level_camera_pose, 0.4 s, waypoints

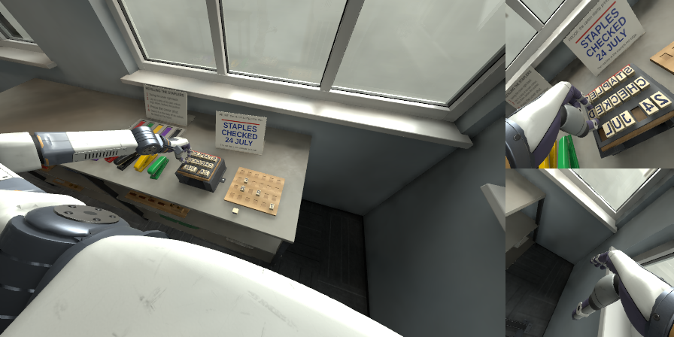R 548 371 23, 0 100 0, 38 0 93, 96, tips 15 -12 123, 21 106 124, 4 106 125, -13 107 122, -28 104 102. L -294 571 487, 0 100 0, -33 0 -94, 9, tips 16 -29 124, 15 -62 126, 7 -44 67, -10 -41 59, -21 -41 54. Base. Head 22 53. Camera 675, 0 80 60, 100 0 0
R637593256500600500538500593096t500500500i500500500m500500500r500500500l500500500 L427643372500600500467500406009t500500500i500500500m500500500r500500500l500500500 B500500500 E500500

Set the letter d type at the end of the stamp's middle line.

L427642372500600500467500406018t500506500i500492500m500500502r500500502l500500501
